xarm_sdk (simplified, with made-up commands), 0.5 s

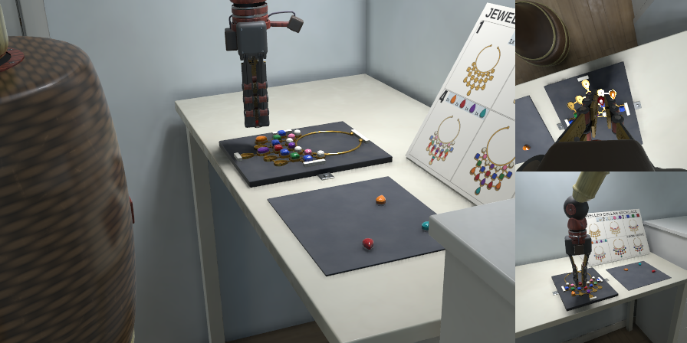R 554 388 861, 0 0 -100, 40 91 1, 13. Camera 57 -674 1246, 39 83 -39, 89 -44 -6
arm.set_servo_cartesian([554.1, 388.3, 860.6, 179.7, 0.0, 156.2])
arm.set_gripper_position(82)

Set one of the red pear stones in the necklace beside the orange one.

arm.set_servo_cartesian([554.7, 387.8, 822.4, 179.6, 0.1, 156.1])
arm.set_gripper_position(0)
